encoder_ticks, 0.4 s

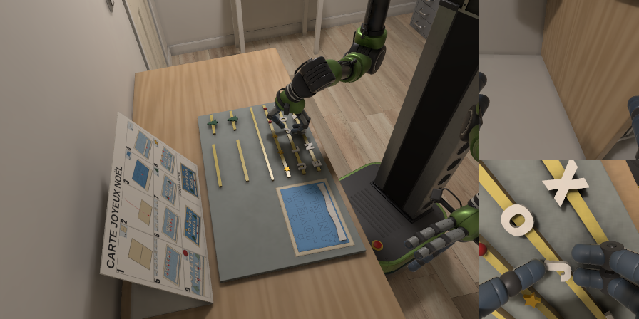R joints -21 -7 123 -39 -97 -122, 428 -162 22, 1 -2 -100, -66 75 -2, 22, tips 0 -20 129, 12 19 131, -12 19 131. L joints 35 -10 134 18 -99 -31, 492 370 144, 94 -5 -34, -34 2 -94, 126, tips 0 75 145, 12 -74 147, -12 -74 147. Torso joints 611. Base. Camera 869 469 776, -25 -61 -76, -88 47 -9
1806,1973,3445,1608,942,661,22,0,-20,129,12,19,131,-12,19,131,2448,1931,3575,2256,921,1694,126,0,75,145,12,-74,147,-12,-74,147,611,0,0,2048

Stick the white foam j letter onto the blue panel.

1806,1973,3445,1608,942,660,11,0,-16,129,12,14,131,-12,13,131,2448,1931,3575,2256,921,1693,126,0,75,145,12,-74,147,-12,-74,147,611,0,0,2048
